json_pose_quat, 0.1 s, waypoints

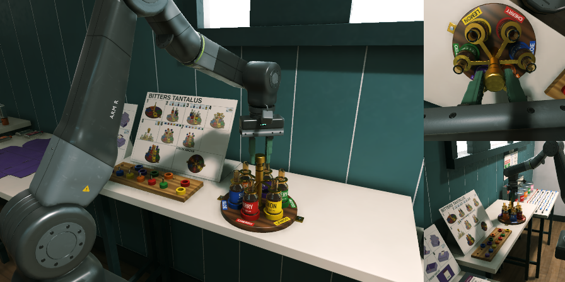R 557 -184 163, 0 0 -100, -56 83 0, 31. Base. Camera -147 -441 494, 81 47 -35, 49 -87 -2
{"arm": {"position": [0.557, -0.184, 0.163], "rotation": [0.000, 0.291, -0.957, -0.001], "gripper": 0.031}, "base": [0.000, 0.000, 0.000]}

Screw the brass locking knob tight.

{"arm": {"position": [0.556, -0.184, 0.164], "rotation": [0.000, 0.062, -0.998, -0.001], "gripper": 0.039}, "base": [0.001, 0.000, -0.001]}
